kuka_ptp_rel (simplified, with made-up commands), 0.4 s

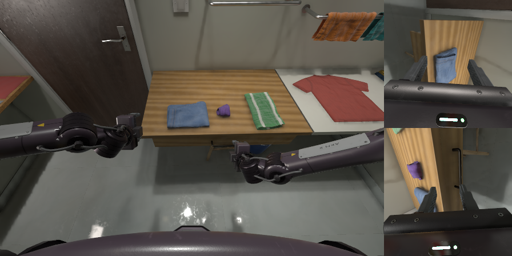R joints 91 46 -147 117 11 -58 26, 494 -192 835, 77 1 -64, -64 -1 -77, 45. L joints 100 66 -121 130 -34 -51 40, 513 215 968, 76 0 -64, 64 0 76, 80. Torso joints 747. Base. Head 0 52. Camera 130 0 1451, 61 0 -79, 0 -100 0

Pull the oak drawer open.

R: PTP_REL {A1 -8.88, A2 -3.27, A3 0.62, A4 -7.58, A5 11.88, A6 1.29, A7 -7.79}
